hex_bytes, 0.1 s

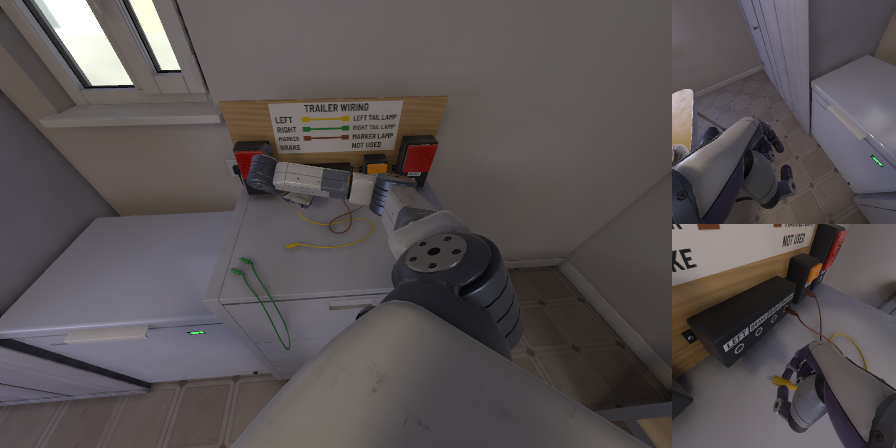R -129 498 587, -23 92 32, 94 12 31, 2, tips 17 35 106, 18 57 108, 6 45 63, -10 43 56, -22 41 51. L -548 372 -103, 14 92 37, 99 -14 -3, 10, tips 17 -29 107, 17 -65 108, 7 -44 74, -10 -40 66, -21 -39 60. Base. Head -53 46. Camera 546, 0 72 70, 100 0 0

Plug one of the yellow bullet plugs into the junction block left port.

82D80C8247AD8148BBFFF800800800800800800800800800800800800800800800800800800800800800E4F800800800800800800800800800800800800800800800800800800800800
